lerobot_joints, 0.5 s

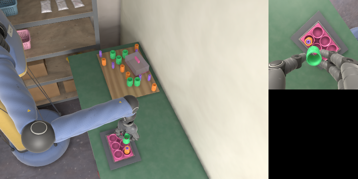R joints 99 81 -115 97 -74 0 -26, 601 -706 1023, 0 1 -100, -67 74 1, 33, tips 0 -29 176, 15 27 178, -15 27 178. Torso joints 895. Camera 334 -1280 2363, 26 53 -81, 92 -38 5
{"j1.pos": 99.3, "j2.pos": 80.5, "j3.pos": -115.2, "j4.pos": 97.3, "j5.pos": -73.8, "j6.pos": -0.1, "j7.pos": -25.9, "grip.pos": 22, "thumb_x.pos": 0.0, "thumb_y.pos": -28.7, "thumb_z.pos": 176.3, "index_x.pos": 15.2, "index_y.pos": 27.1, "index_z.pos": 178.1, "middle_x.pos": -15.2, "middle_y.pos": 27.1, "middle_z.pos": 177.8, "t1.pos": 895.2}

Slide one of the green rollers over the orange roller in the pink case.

{"j1.pos": 99.2, "j2.pos": 81.4, "j3.pos": -116.7, "j4.pos": 93.9, "j5.pos": -72.4, "j6.pos": 0.1, "j7.pos": -30.0, "grip.pos": 12, "thumb_x.pos": 0.0, "thumb_y.pos": -13.7, "thumb_z.pos": 171.3, "index_x.pos": 15.2, "index_y.pos": 13.0, "index_z.pos": 174.1, "middle_x.pos": -15.2, "middle_y.pos": 16.0, "middle_z.pos": 174.6, "t1.pos": 898.2}
